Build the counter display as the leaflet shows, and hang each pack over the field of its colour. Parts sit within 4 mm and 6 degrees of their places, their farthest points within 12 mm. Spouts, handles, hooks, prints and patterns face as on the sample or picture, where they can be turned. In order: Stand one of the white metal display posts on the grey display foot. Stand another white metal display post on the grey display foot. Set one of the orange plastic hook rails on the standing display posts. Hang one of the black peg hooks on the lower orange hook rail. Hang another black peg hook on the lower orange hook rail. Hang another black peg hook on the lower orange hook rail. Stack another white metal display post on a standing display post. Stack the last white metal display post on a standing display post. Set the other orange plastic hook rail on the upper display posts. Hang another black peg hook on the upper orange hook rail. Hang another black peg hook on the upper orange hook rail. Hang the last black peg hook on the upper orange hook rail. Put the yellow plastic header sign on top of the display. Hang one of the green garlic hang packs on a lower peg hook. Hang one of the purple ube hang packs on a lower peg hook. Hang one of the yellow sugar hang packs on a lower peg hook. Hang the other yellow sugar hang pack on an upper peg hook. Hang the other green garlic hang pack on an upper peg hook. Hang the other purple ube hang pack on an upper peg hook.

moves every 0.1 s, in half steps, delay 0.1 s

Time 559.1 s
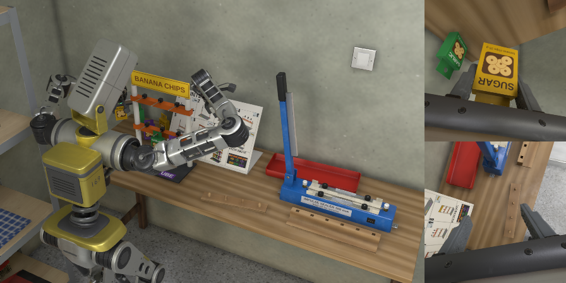C533 R514741646550587503505500400079e514706579 L382795774485585551405502469055e338728701

L508384502496490494500e509448491
L512384499496490494500
L513384491495490493500
L518388482495490493500
L524390474496490494500
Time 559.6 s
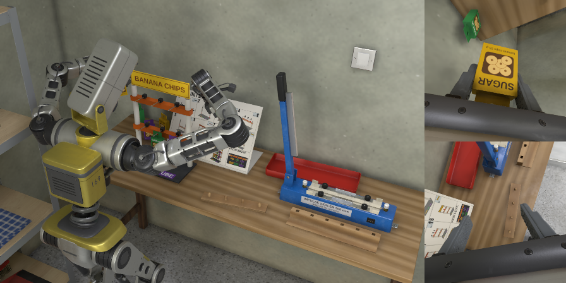C533 R514741646550587503505500400079e514706579 L385759773487589545409507459055e341712698

L529392465496490494500
L529396459496490494500
L530402457496492494500
L530412461496492494500
L523432471497492496500
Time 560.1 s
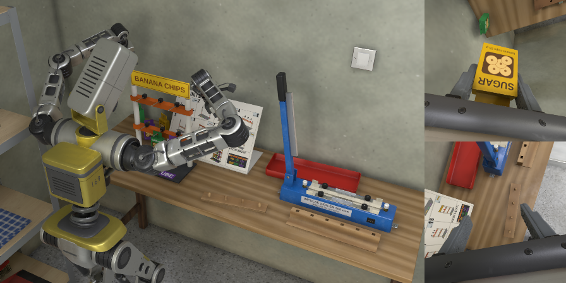C533 R514741646550587503505500400079e514706579 L393730762489591541413511451055e349700693

L515454479
L507476490
hold
hold
L500502500
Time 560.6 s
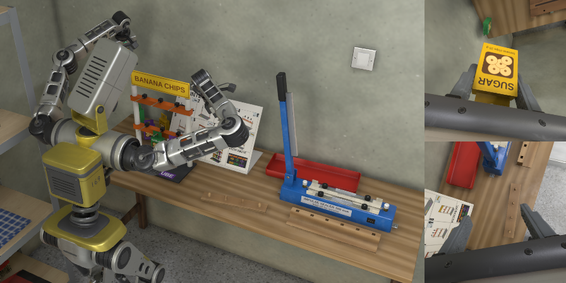C533 R514741646550587503505500400079e514706579 L396722758489591539415512449055e353697691

hold
B499500500
B491500500
B478500500
L497496496501500498500 B464500499
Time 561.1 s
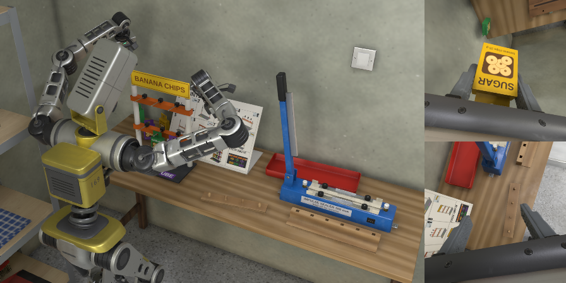C533 R514741644550587502505500400079e513706578 L395723757489591539415512449055e352697690

B453500499
B446500499
B444500499
B446500499
B452500499
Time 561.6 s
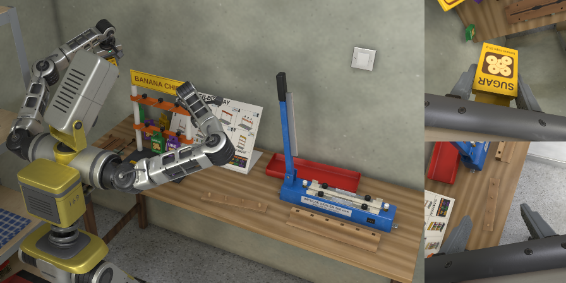C533 R500741616550587503505500400079e500706549 L382722728490591540415513449055e338698661

B463500500
B476500500
hold
hold
hold
